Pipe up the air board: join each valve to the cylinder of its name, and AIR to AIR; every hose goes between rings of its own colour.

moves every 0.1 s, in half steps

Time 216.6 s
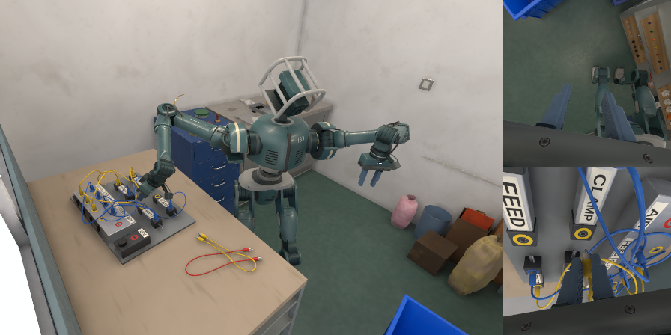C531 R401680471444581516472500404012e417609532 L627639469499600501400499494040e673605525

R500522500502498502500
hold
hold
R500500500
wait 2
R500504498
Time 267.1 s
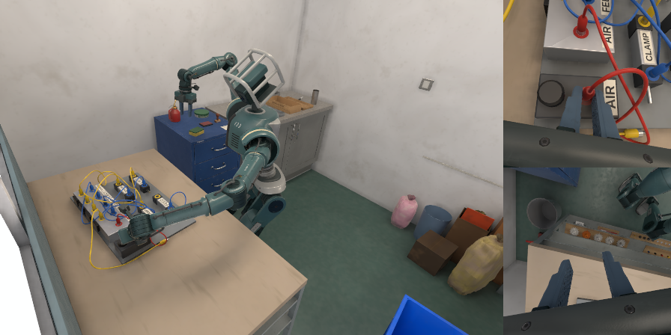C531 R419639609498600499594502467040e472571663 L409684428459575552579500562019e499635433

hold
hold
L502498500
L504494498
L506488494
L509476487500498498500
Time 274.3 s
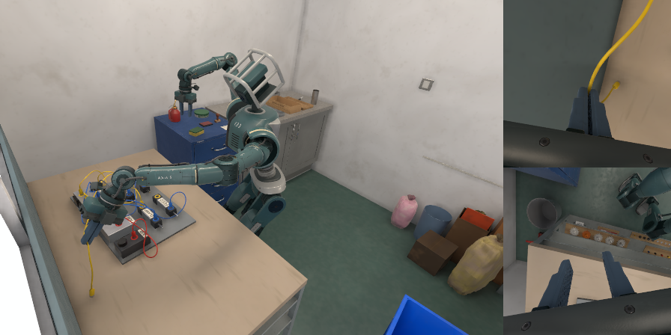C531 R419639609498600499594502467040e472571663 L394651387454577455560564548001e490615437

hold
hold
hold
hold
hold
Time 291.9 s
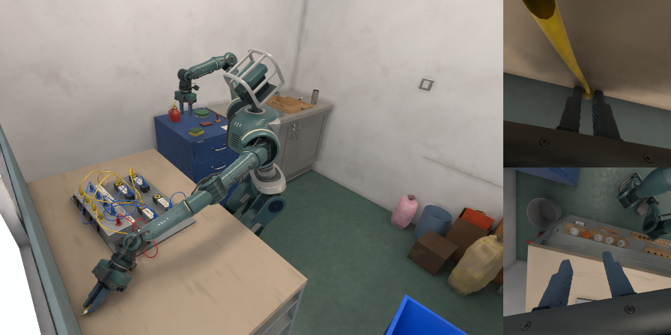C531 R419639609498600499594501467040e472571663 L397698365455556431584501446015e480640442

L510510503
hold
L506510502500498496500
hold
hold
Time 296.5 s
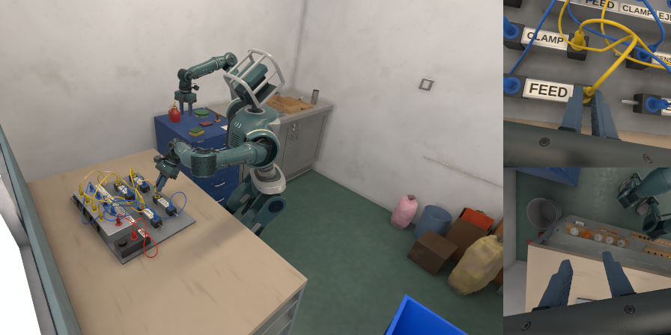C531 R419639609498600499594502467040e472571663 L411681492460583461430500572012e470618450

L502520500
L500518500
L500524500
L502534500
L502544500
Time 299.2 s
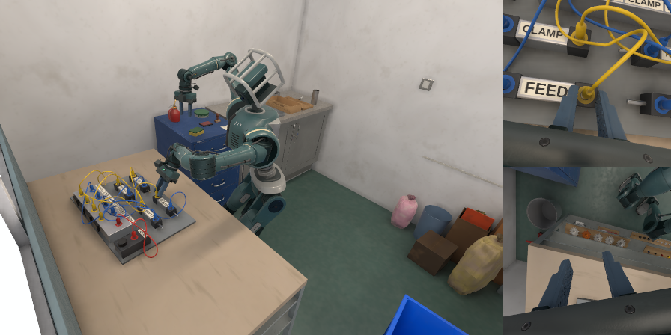C531 R419639609498600499594502467040e472571663 L411686491459583461430500572024e469620450

L502500500
L502496502
L502492502
L507480508
L511466511500500498500
L515452517502500498500
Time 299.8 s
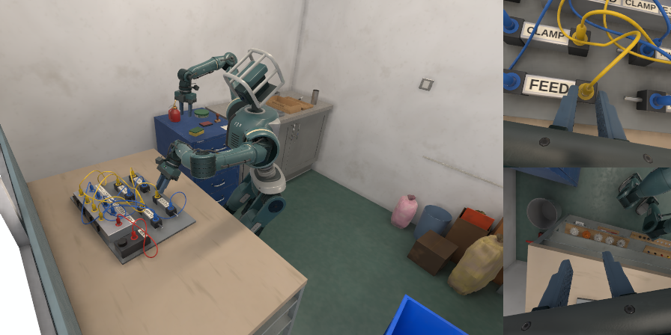C531 R419639609498600499594502467040e472571663 L412682493460583461430500572024e470618450

L517444519502502496540
L525440512504504494540
L532438504507508487540e529466486
L551432486512514477540
L570424473518520469540
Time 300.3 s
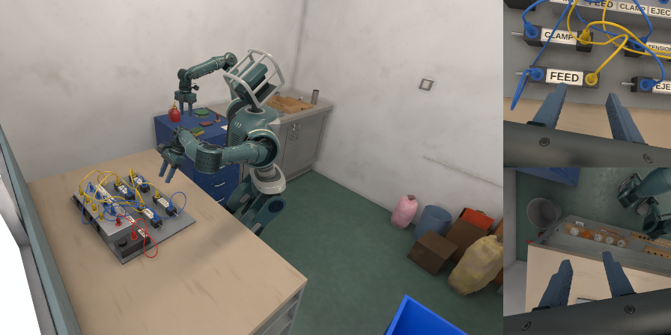C531 R419639609498600499594501467040e472571663 L421666494466588467435503576056e476611446

L584416464523526462540
L587412462527528462540
L584414464527528464536
L578420466524526468500
L558438474518520475500
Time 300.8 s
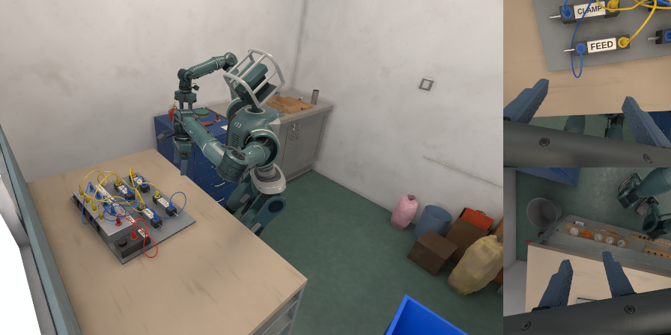C531 R419639609498600499594501467040e472571663 L442644485490599492456503590101e497609436

L541458481515514483500
L521478490
L508492495502502496500
hold
hold
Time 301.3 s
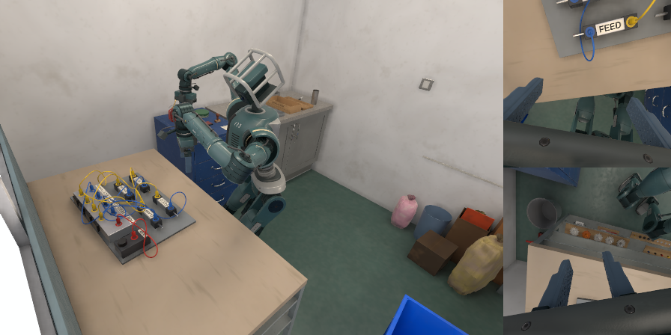C531 R419639609498600499594502467040e472571663 L447639482498600499463501593110e501610435

L500502500500500500500
hold
hold
hold
hold
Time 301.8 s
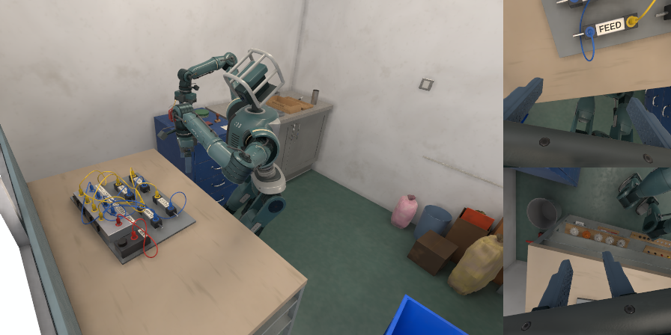C531 R419639609498600499594502467040e472571663 L447639482498600499463501593110e501610435

hold
hold
hold
hold
hold
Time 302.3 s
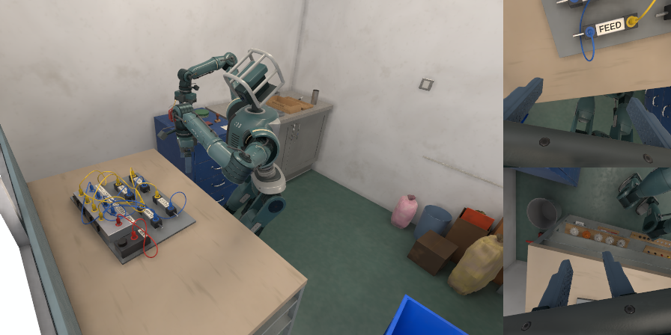C531 R419639609498600499594502467040e472571663 L447639482498600499463501593110e501610435

done
